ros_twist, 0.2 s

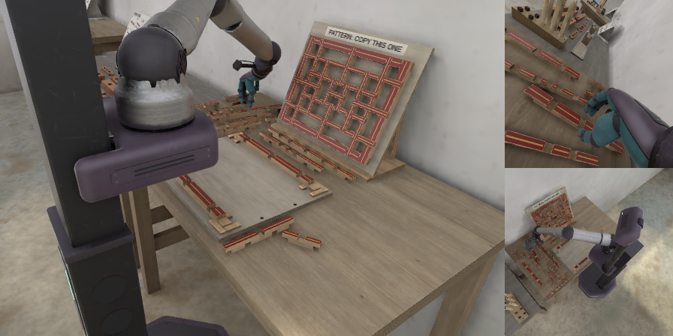R 581 468 878, 0 3 -100, 13 99 3, 32, tips 15 23 125, 24 70 125, 6 71 125, -10 40 66, -21 39 59. Base. Camera -179 -649 1377, 50 71 -50, 82 -57 3

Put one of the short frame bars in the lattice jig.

twist: {linear: {x: 0.011, y: 0.013, z: -0.009}, angular: {x: 0.00, y: 0.01, z: -0.02}}
gripper: {position: 0.033}
thumb: {thumb_x: 0.000, thumb_y: 0.000, thumb_z: 0.000}
index: {index_x: 0.000, index_y: 0.000, index_z: 0.000}
middle: {middle_x: 0.000, middle_y: 0.000, middle_z: 0.000}
ring: {ring_x: 0.000, ring_y: 0.000, ring_z: 0.000}
little: {little_x: 0.000, little_y: 0.000, little_z: 0.000}
cmd_vel: {linear: {x: 0.000, y: 0.000}, angular: {z: 0.00}}
